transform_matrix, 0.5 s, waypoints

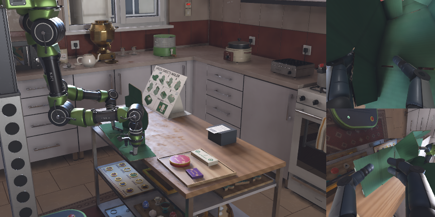R 383 -302 858, 3 67 -74, 2 74 67, 30, tips 0 -24 145, 12 23 146, -12 23 147. L 498 44 833, 35 -83 -44, -87 -11 -49, 61, tips 0 36 145, 12 -44 147, -12 -39 147. Base. Camera -244 -1893 1631, 43 84 -32, 89 -46 0
right matrix: -0.999 0.021 0.027 0.383 0.034 0.743 0.668 -0.302 -0.006 0.669 -0.743 0.858; gripper: 0.030; thumb: 0.000 -0.024 0.145; index: 0.012 0.023 0.146; middle: -0.012 0.023 0.147
left matrix: -0.353 -0.866 0.354 0.498 -0.550 -0.115 -0.828 0.044 0.757 -0.487 -0.435 0.833; gripper: 0.061; thumb: 0.000 0.036 0.145; index: 0.012 -0.044 0.147; middle: -0.012 -0.039 0.147
base: 0.000 0.000 0.000

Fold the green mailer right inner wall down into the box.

right matrix: -1.000 0.014 0.014 0.336 0.020 0.744 0.667 -0.334 -0.001 0.668 -0.745 0.782; thumb: 0.000 -0.024 0.146; index: 0.012 0.024 0.147; middle: -0.012 0.024 0.147
left matrix: -0.353 -0.862 0.363 0.498 -0.557 -0.118 -0.822 0.043 0.752 -0.492 -0.439 0.828; gripper: 0.063; thumb: 0.000 0.040 0.146; index: 0.012 -0.040 0.147; middle: -0.012 -0.038 0.147
